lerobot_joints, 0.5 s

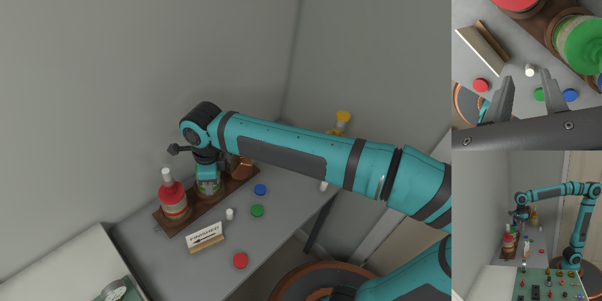R joints -10 -10 110 0 80 145, 544 83 957, 0 0 -100, 71 -71 -1, 33. Camera 194 389 1595, 46 -50 -73, -75 -67 -2
{"j1.pos": -9.6, "j2.pos": -10.0, "j3.pos": 110.1, "j4.pos": 0.3, "j5.pos": 79.9, "j6.pos": 144.6, "grip.pos": 30}

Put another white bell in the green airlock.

{"j1.pos": -6.2, "j2.pos": -12.9, "j3.pos": 123.1, "j4.pos": 0.0, "j5.pos": 69.7, "j6.pos": 141.3, "grip.pos": 38}
